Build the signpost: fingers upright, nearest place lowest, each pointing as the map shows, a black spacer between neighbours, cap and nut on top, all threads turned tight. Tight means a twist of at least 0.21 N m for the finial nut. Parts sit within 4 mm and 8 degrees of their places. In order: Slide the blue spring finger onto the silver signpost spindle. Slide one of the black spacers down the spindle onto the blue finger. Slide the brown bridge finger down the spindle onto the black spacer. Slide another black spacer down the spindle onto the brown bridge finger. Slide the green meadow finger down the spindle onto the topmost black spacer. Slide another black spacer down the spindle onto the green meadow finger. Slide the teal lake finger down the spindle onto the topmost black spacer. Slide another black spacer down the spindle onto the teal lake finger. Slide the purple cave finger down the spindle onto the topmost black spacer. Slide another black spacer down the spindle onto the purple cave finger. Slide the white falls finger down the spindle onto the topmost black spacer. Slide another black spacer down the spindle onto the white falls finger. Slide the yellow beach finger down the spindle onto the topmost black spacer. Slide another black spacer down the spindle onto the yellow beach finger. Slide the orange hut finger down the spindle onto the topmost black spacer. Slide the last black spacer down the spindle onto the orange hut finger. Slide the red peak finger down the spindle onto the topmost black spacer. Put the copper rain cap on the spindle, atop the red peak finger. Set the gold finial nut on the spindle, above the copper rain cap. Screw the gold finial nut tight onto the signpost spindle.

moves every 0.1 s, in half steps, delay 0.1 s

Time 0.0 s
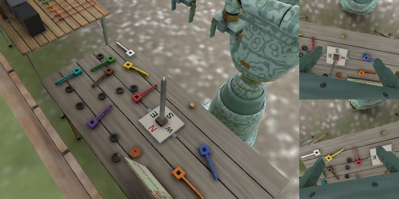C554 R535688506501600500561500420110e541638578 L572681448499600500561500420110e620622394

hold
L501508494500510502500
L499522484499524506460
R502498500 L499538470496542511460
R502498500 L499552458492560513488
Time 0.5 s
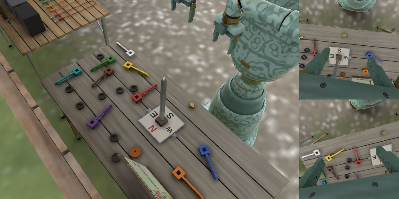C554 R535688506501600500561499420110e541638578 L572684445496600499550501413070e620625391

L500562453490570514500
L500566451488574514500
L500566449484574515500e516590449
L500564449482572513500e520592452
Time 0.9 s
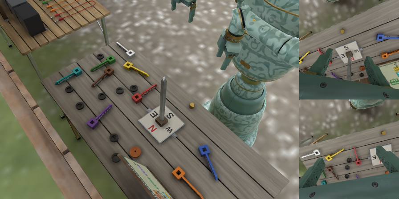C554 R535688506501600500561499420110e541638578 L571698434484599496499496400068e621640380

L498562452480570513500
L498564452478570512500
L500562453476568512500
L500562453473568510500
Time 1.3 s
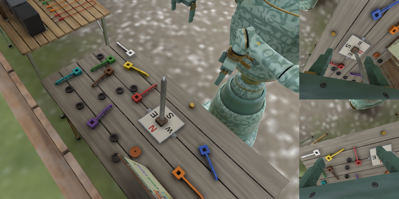C554 R535688506501600500561499420110e541639578 L571712423472596492449478417068e627660370

L500560453473566508500
L499558456471564509500
L499558456469562509500
L501558455467562509500
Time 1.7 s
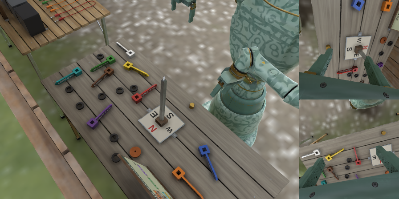C554 R535688506501600500561499420110e541639578 L571726413461591489419460457068e637676365

L501558455467560509500
L499558456465560508500
L498558454463558506500
L498558454459558507500
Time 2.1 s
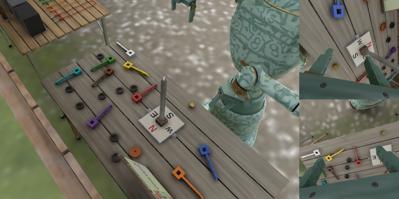C554 R535688506501600500561499420110e541639578 L571739403450586486413451509068e649687363

L500560451457560507500
L500560451454560506500
L500562451452558506500
L500562449450558506500
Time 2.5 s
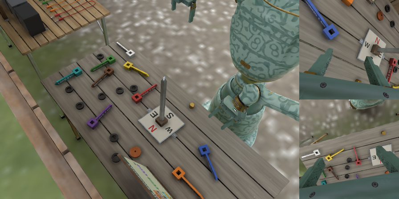C554 R535688506501600500561499420110e541639578 L570752392440578483431461560068e659691362

L500562449448556505500
L500560451448552505500
L500548462456542503500
L500534474468528501500
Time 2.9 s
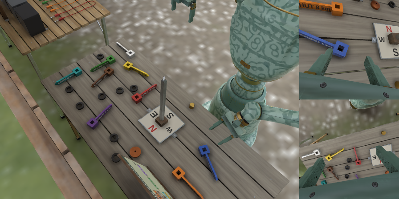C554 R535688506501600500561500420110e541639578 L570766382431569480463489592068e664693362

L499520484482516501500
L499506492492506501500
hold
L500498500
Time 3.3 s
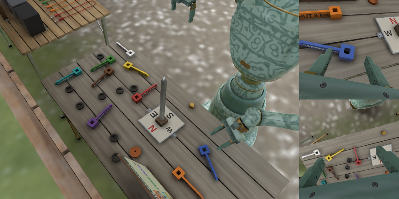C554 R535688506501600500561500420110e541639578 L570769379428567479473501596068e664695363

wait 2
L487518496
L474540490
L474562492
L483572495
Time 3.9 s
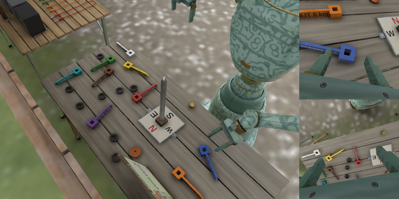C554 R535688506501600500561500420110e541639578 L567774378428567479473501596068e661697364

L494562499
L500542502
L502520502
L500506500500500500460
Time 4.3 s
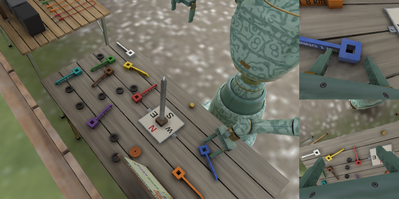C554 R535688506501600500561500420110e541639578 L565787377428567479473501596068e657705369

L500500500500500500460
L500500500500500500460
L502500500500500500460
L502498500500500500490
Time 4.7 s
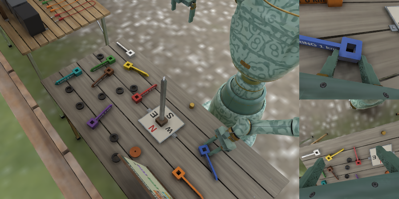C554 R535688506501600500561500420110e541639578 L565788377428567479473501596043e657706370

L502498500500500500490
L500500500500500500490
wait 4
R481504493498494502500 L500478502
R459508484497484507500e484516488 L500452502e503464479
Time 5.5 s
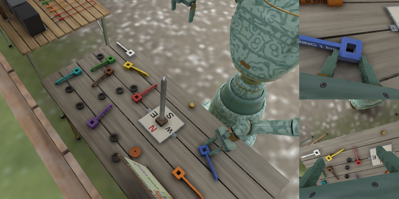C554 R535688506501600500561500420110e541639578 L565788377428567479473501596043e657706370

R435510476497476507500e474522478 L502426498
R418512469497468505500e471520472 L506406497502502500500
R412510468498466502500e473504462 L512392498504504497500
R418508469500468500500 L520388497505506495500
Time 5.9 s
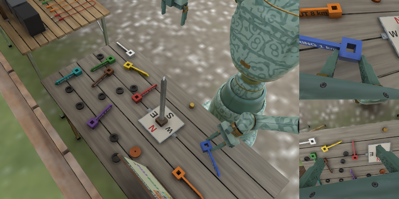C554 R522691501498600498573500432110e536642573 L566773377428567480473500596043e659696364

R437506476500476500500 L528390495507508493500
R459504486502484500500 L532394497506508489500
R481502495 L534398498504506487500
R494500499 L536398498504504487500
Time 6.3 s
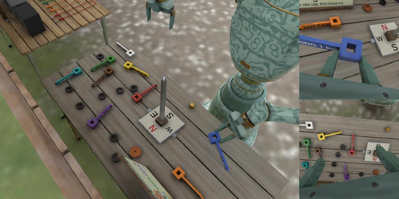C554 R508692496499600499585500447110e532641565 L571750376431571486478497597043e667676358

L536398496502506488500
L534400494500506488500
L531396489498508488500
L528396485496510490500
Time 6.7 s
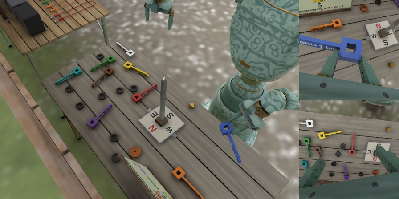C554 R507692496499600499585500447110e531641564 L579728376438578490482498598043e676660357

L524396484495514493500
L519402481493514495500
L514422484494512499500
L508446489496510499500
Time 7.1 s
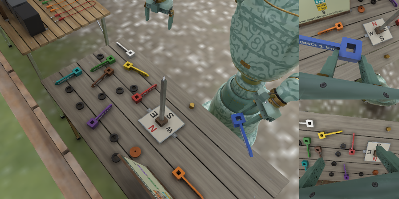C554 R507692496499600499585500447110e531641564 L585706373441581493491502600043e686650359

L503472493
hold
L500496498
hold
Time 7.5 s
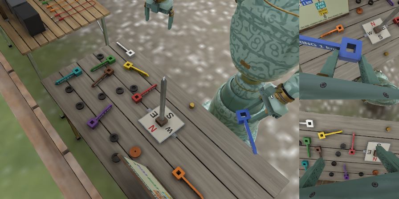C554 R507692496499600499585500447110e531641564 L586699371442581494495504600043e688649360

hold
hold
B501497501
B502489505
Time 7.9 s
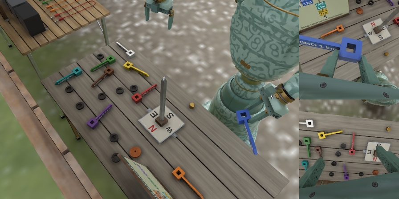C554 R507692496499600499585500447110e531641564 L586699371442581494495504600043e688649360

B505478510
L497498507498500500500 B508466515
B510456519
B512449522
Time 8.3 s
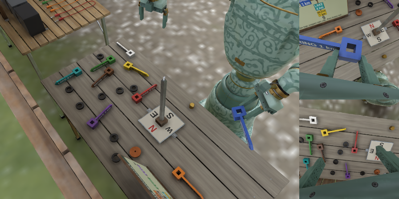C554 R498692498499600499587500450110e522641567 L582699376442581492492504600043e685649367

L498498502 B513444524
B514441526
B515440526
B514443525
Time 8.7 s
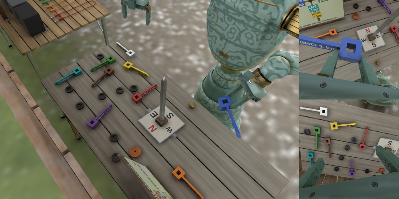C554 R478692503499600499590500457110e498641573 L570699388443581487484504599043e675649386

B513447523
B511454520
B508464516
B505474511
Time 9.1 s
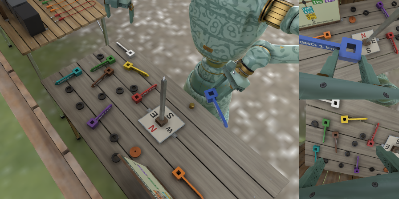C554 R459693506500600499593500463110e474641578 L559699397444581483478505597043e663649403

B503485506
B501493503
B500492503
B500484507
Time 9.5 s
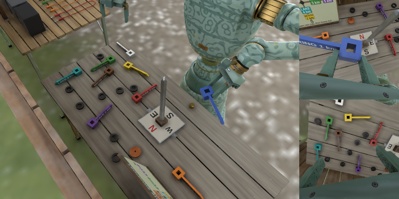C554 R455692507499600499594500465110e466641579 L557699400444581482476504597043e659649409

B501474511
B501465515
B502457518
B502452521
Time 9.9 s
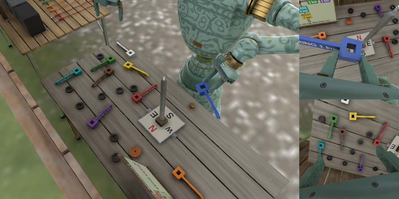C554 R446692510499600499595500468110e457641582 L552699407445581480472504596043e655649418

B502449522
B502447523
B502446523
B502447523
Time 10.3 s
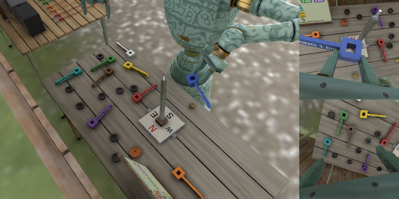C554 R430692514499600499597500475110e436641586 L543699418446581476466504594043e645649436

B502450521
B501455519
B501462516
B501470513
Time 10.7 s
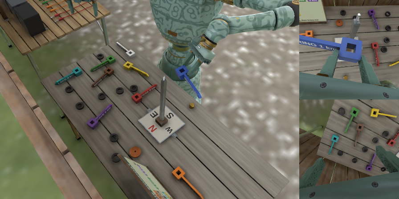C554 R415693517500600498598500481110e416641590 L533699429448581473460504591043e634649453

B501479509
B500488505
hold
hold
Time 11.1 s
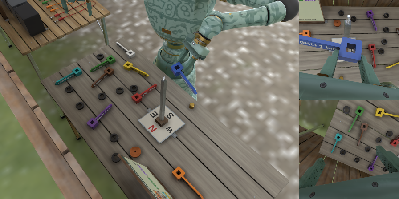C554 R409693518500600498599500483110e406641591 L530699433448581472458504591043e629649461

hold
hold
hold
hold
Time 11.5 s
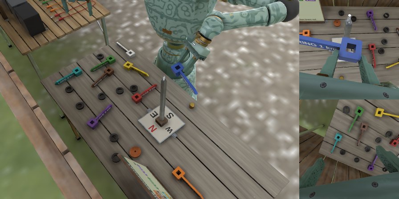C554 R410693518500600499599500483110e407641591 L530699432448581472458504591043e629649461

hold
hold
R500506500e498512498 L500506500e501518496
R500520500e493532497 L498520500e501546492
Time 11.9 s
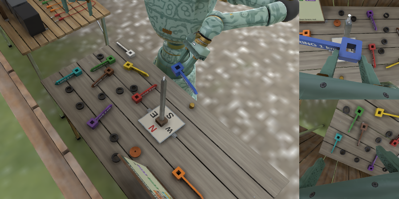C554 R410692518500600498599500483110e407641591 L530699432448581472458504591043e629649461

R500534500e491550495 L498534500e500566490
R500546498e489560496 L500544500502500500500e502576489
R498554498502500500500e489564496 L500552500e502578489
R500554500e489562496 L500554500e500572490
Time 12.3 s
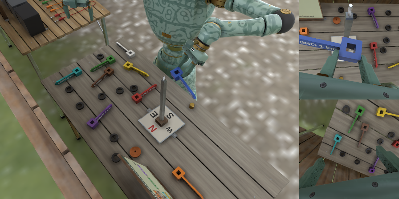C554 R410701518500600499599500483110e405651590 L530708432449581473458504591043e629662459

R500544502e489558498 L500546500e501564492
R500536502e492550499 L500536500e501554494
R500532500e494542499 L500532502e501546494
R502538500e491548497 L500538502e499552492
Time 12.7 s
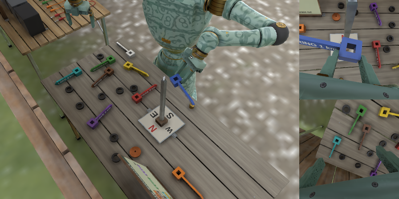C554 R409711518500600499599500483110e402664589 L530718432449581472458504591043e629676457

R500540500e491552497 L500540500e501556492
R500540500e492552499 L500538500e501556492
R502540502e492556499 L500540502e501560492
R501542504e489560498 L500542502e501562492
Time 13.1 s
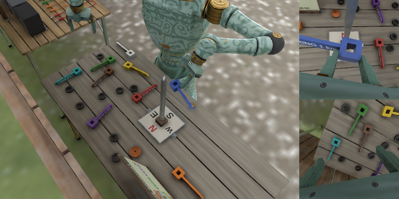C554 R410720518500600499599500483110e401674589 L530727432449581472458504591043e629688455

R500536502e492554499 L500534502500500502500e501556494
R503524504498500500500e491548497 L501520504e501550494
Re496530499 Le499534494
hold
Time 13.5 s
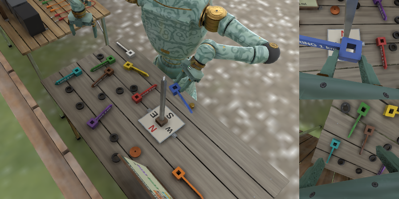C554 R410727518499600498599500483110e399687588 L530733432448581472458504591043e629700454

R500498502
hold
hold
L504478499500502500500
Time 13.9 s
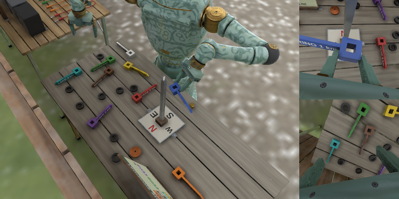C554 R410727518499600498599500483110e399688588 L530733432448581472458504591043e629702453

L506448497
L507416495500504502500
L505392495
L503378493501500504500
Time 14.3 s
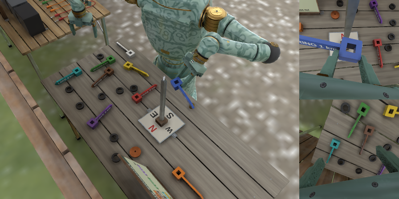C554 R410727518499600498599500483110e399688588 L531719432447581474460503591043e628699453

L496376490501496506500
L483380485500488510500
L466386479496478513500
L445412473491472518500
